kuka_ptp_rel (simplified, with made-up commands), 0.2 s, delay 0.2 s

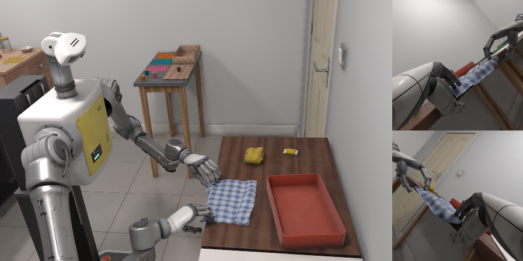R joints 26 55 -80 117 -67 -41 114, 476 -71 772, 57 41 -71, 57 42 70, 43, tips 14 22 134, 25 81 136, 7 81 135, -11 80 132. L joints -10 43 -34 118 -47 -4 76, 476 158 772, 57 -41 -71, -57 42 -70, 43, tips 14 -22 134, 25 -81 136, 6 -81 136, -11 -80 131. Torso joints 650. Base. Camera 670 -1062 1681, -17 86 -47, 99 15 -8

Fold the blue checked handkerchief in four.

R: PTP_REL {A1 -0.07, A2 -0.17, A3 0.03, A4 -0.04, A5 -0.07, A6 -0.19, A7 -0.09}
R: GRIP(40.2)
R: SET_index({index_x 0.1, index_y -1.1, index_z -0.3})
R: SET_middle({middle_x -0.9, middle_y -0.8, middle_z -0.6})
L: GRIP(40.6)
